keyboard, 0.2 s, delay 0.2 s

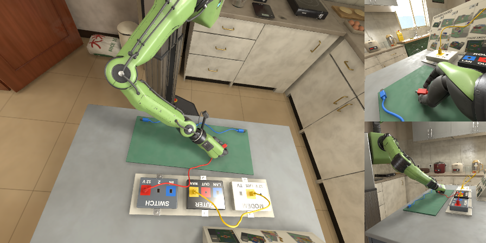R 266 666 274, 64 70 31, 48 -5 -88, 11, tips 16 29 124, 15 65 125, 6 43 74, -10 41 66. Base. Camera 1538, 11 86 50, 99 -12 0

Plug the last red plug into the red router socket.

> a1 r1 x4 thumb 1 6 0 index 0 -3 0
